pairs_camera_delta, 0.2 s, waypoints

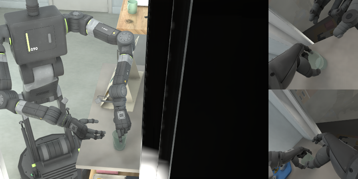R -165 180 1668, 85 7 52, 40 55 -73, 77, tips 15 1 124, 24 92 125, 7 93 125, -10 40 67, -21 39 60. L -75 228 1761, -3 80 60, -23 -59 77, 42, tips 16 -10 125, 15 -90 127, 6 -45 63, -10 -43 56, -22 -42 51. Base. Camera 1311, 3 -80 -60

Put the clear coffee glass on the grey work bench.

R: position x=+0 y=+0 z=+0 grip=-1 thumb thumb_x=+0 thumb_y=+0 thumb_z=+0 index index_x=+0 index_y=-1 index_z=+0 middle middle_x=+0 middle_y=+0 middle_z=+0 ring ring_x=+0 ring_y=+0 ring_z=-1 little little_x=+0 little_y=+1 little_z=-1 | L: position x=+0 y=+0 z=+0 rotation rx=-0.1 ry=+0.0 rz=+0.0 grip=-1 thumb thumb_x=+0 thumb_y=+1 thumb_z=+0 index index_x=+0 index_y=-1 index_z=+1 middle middle_x=+0 middle_y=+0 middle_z=+0 ring ring_x=+0 ring_y=+0 ring_z=+0 little little_x=+0 little_y=+0 little_z=+0 | base forward=+0 left=+0 turn_left=+0.0
